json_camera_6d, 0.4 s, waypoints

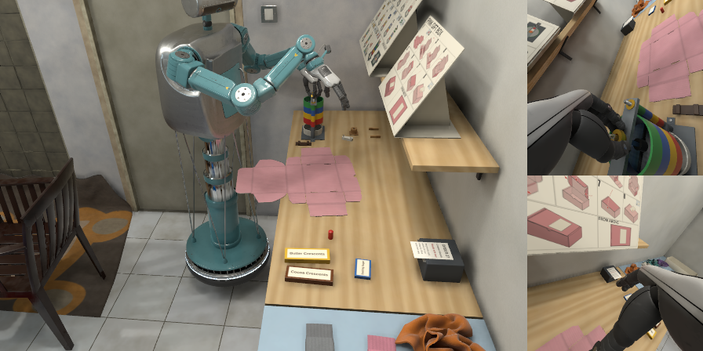R 264 -271 1510, 33 74 59, 40 46 -80, 96, tips 15 -17 120, 21 110 123, 4 111 122. L 245 -403 2082, 16 80 58, -68 -34 65, 21, tips 15 -26 124, 24 -59 126, 7 -66 126. Base. Camera 988, -5 -85 -53
{"right": {"position": [0.264, -0.271, 1.510], "rotation": [0.856, -0.496, 0.146, 0.399, 0.455, -0.796], "gripper": 0.096, "thumb": [0.015, -0.017, 0.120], "index": [0.021, 0.110, 0.123], "middle": [0.004, 0.111, 0.122]}, "left": {"position": [0.245, -0.403, 2.082], "rotation": [-0.719, 0.498, -0.484, -0.676, -0.343, 0.652], "gripper": 0.021, "thumb": [0.015, -0.026, 0.124], "index": [0.024, -0.059, 0.126], "middle": [0.007, -0.066, 0.126]}, "base": [0.000, 0.000, 0.000]}

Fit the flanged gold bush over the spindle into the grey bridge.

{"right": {"position": [0.264, -0.271, 1.510], "rotation": [0.856, -0.496, 0.146, 0.399, 0.455, -0.796], "gripper": 0.096, "thumb": [0.015, -0.017, 0.120], "index": [0.021, 0.111, 0.121], "middle": [0.004, 0.111, 0.122]}, "left": {"position": [0.245, -0.402, 2.082], "rotation": [-0.719, 0.498, -0.484, -0.676, -0.343, 0.652], "gripper": 0.016, "thumb": [0.015, -0.029, 0.123], "index": [0.024, -0.054, 0.125], "middle": [0.007, -0.064, 0.125]}, "base": [0.000, 0.000, 0.000]}
